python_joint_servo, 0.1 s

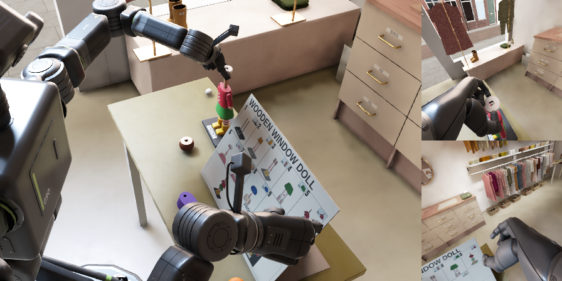R joints 85 50 -58 111 -121 66 -81, 571 -130 376, 28 70 -65, 93 -37 0, 24, tips 15 20 124, 15 74 125, 6 43 74, -10 40 66, -21 39 60. L joints 101 77 -93 116 48 -103 142, 460 493 249, 47 10 -88, 19 -98 -1, 20, tips 17 -22 106, 17 -70 108, 6 -44 68, -10 -42 60, -22 -40 54. Torso joints 244. Base. Camera 424 -565 982, -1 72 -70, 100 2 1
right.servo_j([1.481, 0.872, -1.014, 1.929, -2.112, 1.148, -1.422])
right.gripper.move(0.024)
right.move_thumb(0.015, 0.020, 0.124)
right.move_index(0.015, 0.074, 0.125)
right.move_middle(0.006, 0.043, 0.074)
right.move_ring(-0.010, 0.040, 0.066)
right.move_little(-0.021, 0.039, 0.060)
left.servo_j([1.760, 1.352, -1.619, 2.016, 0.829, -1.806, 2.486])
left.gripper.move(0.020)
left.move_thumb(0.017, -0.022, 0.106)
left.move_index(0.017, -0.070, 0.108)
left.move_middle(0.006, -0.044, 0.068)
left.move_ring(-0.010, -0.042, 0.060)
left.move_little(-0.022, -0.040, 0.054)
torso.move(0.244)
base.move(0.000, 0.000, 0.000)

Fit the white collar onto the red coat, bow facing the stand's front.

right.move_thumb(0.015, 0.019, 0.124)
right.move_middle(0.006, 0.044, 0.074)
right.move_little(-0.021, 0.040, 0.060)
left.servo_j([1.721, 1.352, -1.633, 2.016, 0.806, -1.775, 2.516])
left.gripper.move(0.016)
left.move_thumb(0.017, -0.023, 0.107)
left.move_index(0.017, -0.065, 0.107)
left.move_middle(0.006, -0.044, 0.067)
left.move_ring(-0.010, -0.041, 0.059)
left.move_little(-0.021, -0.040, 0.054)
